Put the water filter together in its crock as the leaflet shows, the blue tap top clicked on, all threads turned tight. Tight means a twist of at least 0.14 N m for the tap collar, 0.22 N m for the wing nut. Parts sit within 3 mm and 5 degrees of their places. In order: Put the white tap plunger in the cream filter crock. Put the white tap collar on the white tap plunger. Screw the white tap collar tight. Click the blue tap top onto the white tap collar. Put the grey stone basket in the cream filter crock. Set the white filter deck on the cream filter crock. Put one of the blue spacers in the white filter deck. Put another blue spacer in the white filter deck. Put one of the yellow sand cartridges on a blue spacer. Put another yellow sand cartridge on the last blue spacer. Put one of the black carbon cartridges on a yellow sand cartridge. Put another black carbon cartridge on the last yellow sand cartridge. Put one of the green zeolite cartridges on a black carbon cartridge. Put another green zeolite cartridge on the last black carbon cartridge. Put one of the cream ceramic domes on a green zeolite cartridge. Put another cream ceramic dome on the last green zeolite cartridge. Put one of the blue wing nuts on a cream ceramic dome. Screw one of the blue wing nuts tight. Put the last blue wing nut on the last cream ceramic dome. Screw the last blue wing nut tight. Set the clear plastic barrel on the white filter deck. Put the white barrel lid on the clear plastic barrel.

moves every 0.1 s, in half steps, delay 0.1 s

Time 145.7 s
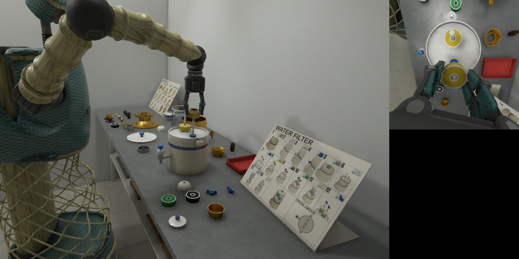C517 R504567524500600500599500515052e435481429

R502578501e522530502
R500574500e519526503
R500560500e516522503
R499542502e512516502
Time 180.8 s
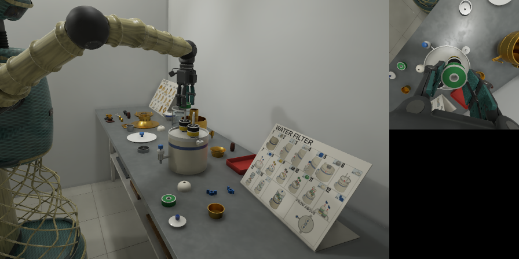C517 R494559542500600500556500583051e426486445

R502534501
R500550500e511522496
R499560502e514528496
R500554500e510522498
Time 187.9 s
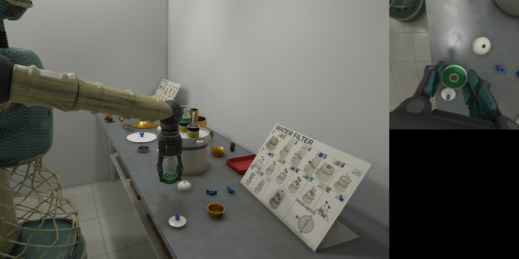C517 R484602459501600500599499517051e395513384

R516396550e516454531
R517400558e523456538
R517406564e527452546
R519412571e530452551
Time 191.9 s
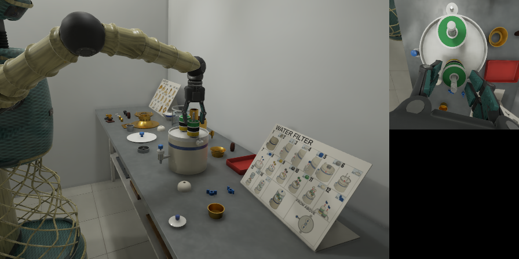C517 R504571524500600500599500517063e424490437

R497424500e488478498
R496430483500500500503e482478487
R490448455e474484465
R483480426e471500442
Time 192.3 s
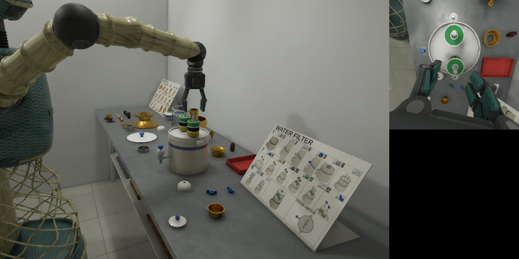C517 R503558519500600500599500517066e420486433

R482510409500502500500e469512428
R482542409499504502500e471524426
R483562418499504502500e475530433
R484578432500504500500e482536443
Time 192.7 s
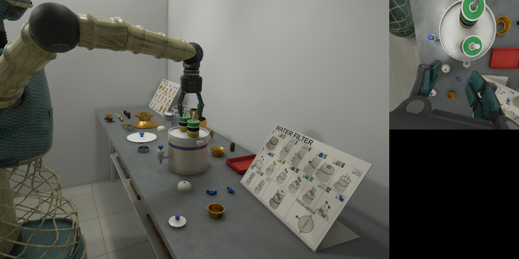C517 R499565501500600500599500515066e414490418

R486588442500504500500e489538454
R490596453499504502500e495540465
R493598465500504500500e504538477
R494600476498504499500e507538482
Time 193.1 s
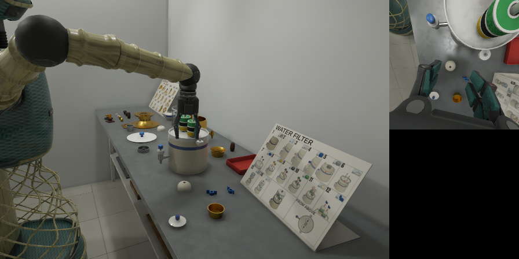C517 R497585490500600500599500512066e413498409

R494602482498504499500e512540489
R496604489e517540498
R499604494500502500500e519538505
R500590497e518534507
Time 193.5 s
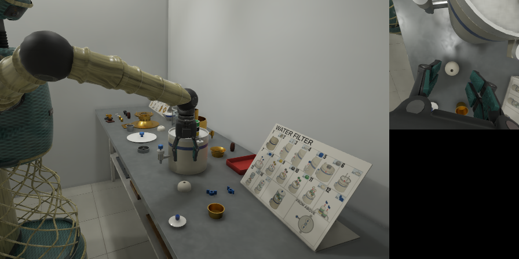C517 R496608487500600500600500510066e416507409

R499566502
R499538502
R499514502
hold
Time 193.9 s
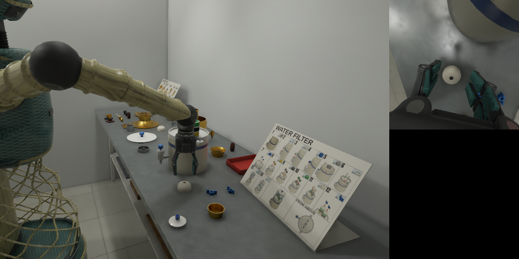C517 R496618487500600500600500510066e418510410

hold
hold
R502504486
R500510472
R500524472
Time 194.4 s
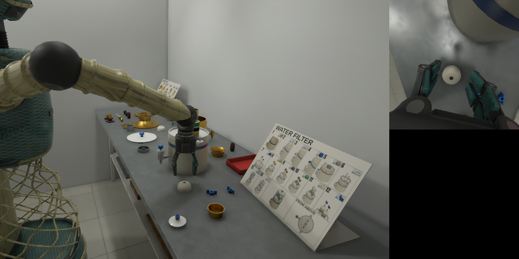C517 R496619485500600500600500510066e417511408

R499534479
R501542490500502500500e505522497
R500542497e509520502
R500538500e509518505
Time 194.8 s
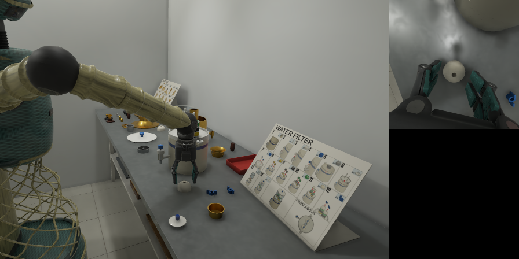C517 R497626481500600500600500509066e418515408

R500528500
R499516502
hold
hold
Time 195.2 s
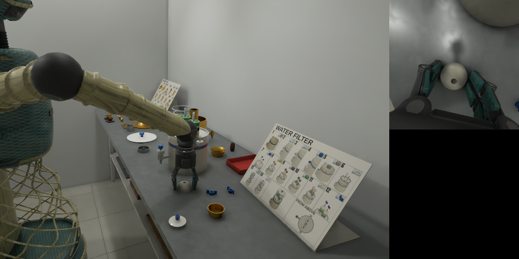C517 R497632481500600500600500509066e419517409

R500498500500500500460
R500498500500500500460
R499498502500500500460
R499498502500500500490
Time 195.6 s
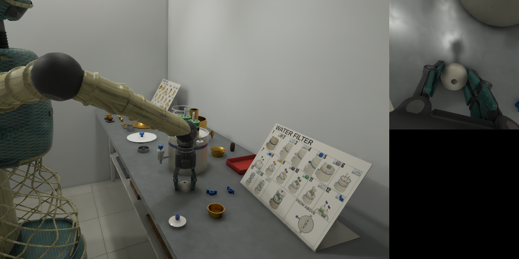C517 R497632481500600500600500509054e419517409

R499498502500500500490
R500498500500500500490
hold
hold
R499500502
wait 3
R499474502
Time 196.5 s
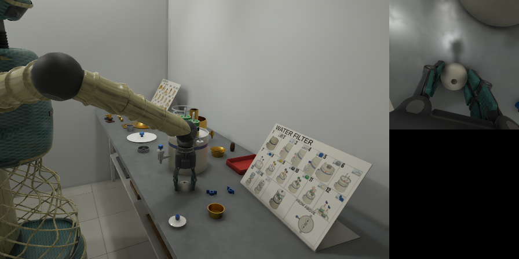C517 R497632481500600500600500509054e419517409

R499444502
R500412503e480470486
R499394504e477464486
R499388510e480460493
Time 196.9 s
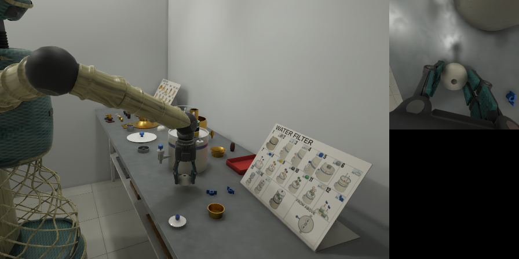C517 R497618481500600500600500509054e415510406

R501388514e483458499
R503386518e488460505
R504386524e490456512
R504390529e495458519
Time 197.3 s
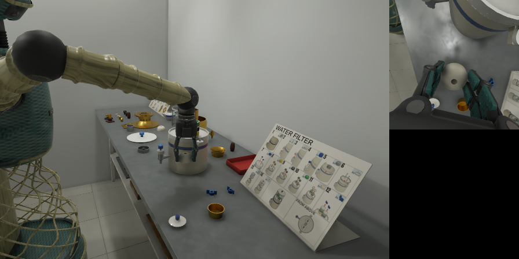C517 R497594484500600500600500509054e412502406

R506390536e498456524
R505392544e502456533
R507398550e505456541
R511404559e510458547
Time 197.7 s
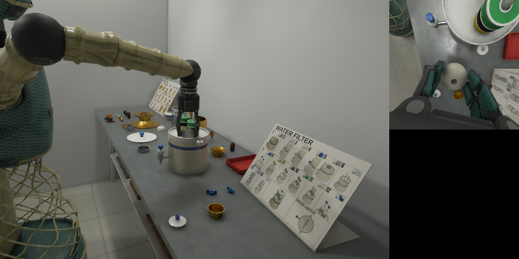C517 R498571492500600500600500509054e412492413

R512412567e515458557
R512424580e520462566
R514438590e527468574
R517470595e531480578
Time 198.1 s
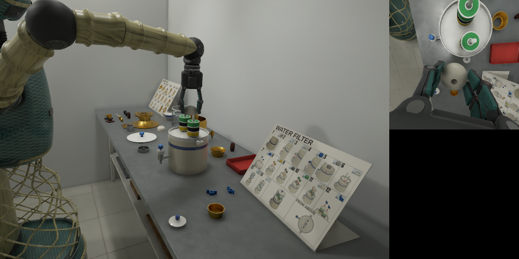C517 R501553507500600500600500509054e416484427

R517504589e532494571
R510530560
R504538529
R501526508
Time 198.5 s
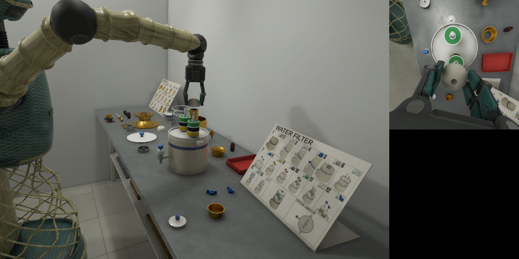C517 R504554523500600499600500509054e421484438

hold
hold
hold
R499508502
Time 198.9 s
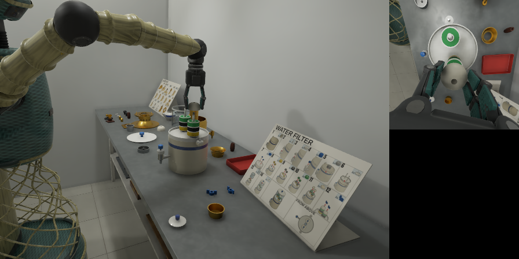C517 R504557524500600500600500509054e422484438

R499518502
R500522500
R500522500
R499530502
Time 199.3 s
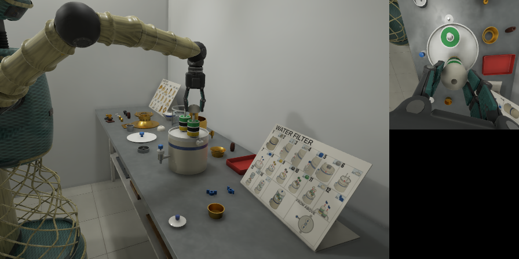C517 R504561524500600500600500509054e422486438

R499538502e510518498
R499542502e511520496
R500538500e510518498
R500522500
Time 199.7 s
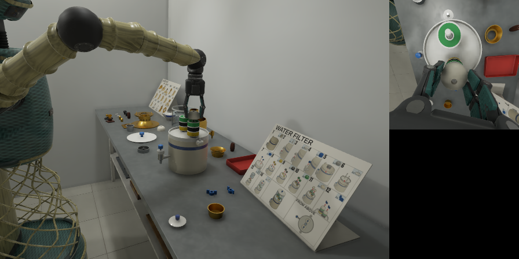C517 R504569524500600500600500509054e424489437

hold
R499502502
hold
R499502502500500500512
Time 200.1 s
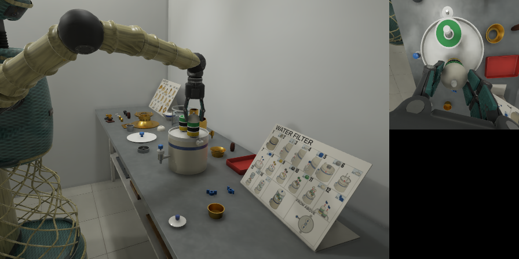C517 R504570524500600500600500509054e424489437

hold
hold
hold
R499496502
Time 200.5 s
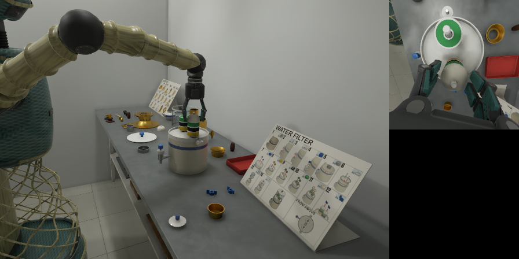C517 R504571524500600500600500509066e424489437

R499482502
R500464500
R500444500
R499434502
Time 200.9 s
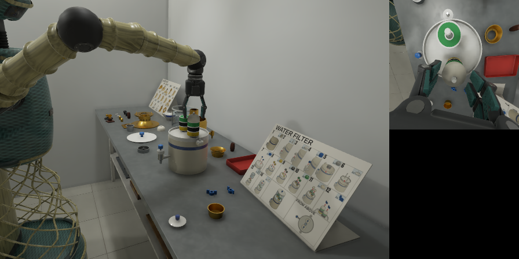C517 R504564524500600500600500509066e423486437

R499444502e493484502
R499460502
R500482500
hold
